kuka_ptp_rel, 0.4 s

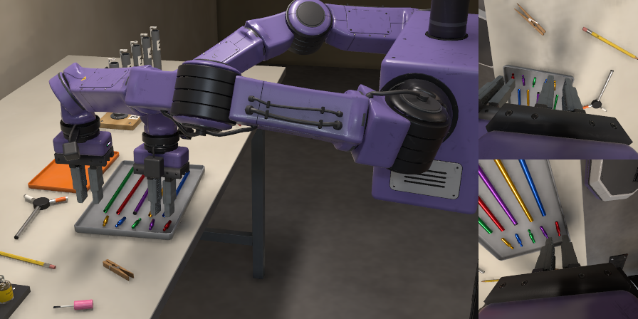R joints 103 -21 51 46 115 76 117, 529 158 53, -2 13 -99, -100 -8 1, 17. L joints 106 26 56 60 -36 -91 -25, 641 229 100, 0 0 -100, 98 20 0, 20. Torso joints 701. Camera -35 1165 712, 33 -83 -44, -93 -36 -2

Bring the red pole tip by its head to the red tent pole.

R: PTP_REL {A1 -1.25, A2 -0.07, A3 1.16, A4 -1.20, A5 -2.04, A6 1.19, A7 -0.55}
L: PTP_REL {A1 -0.37, A2 -0.27, A3 0.04, A4 -0.69, A5 0.23, A6 -0.20, A7 -0.32}
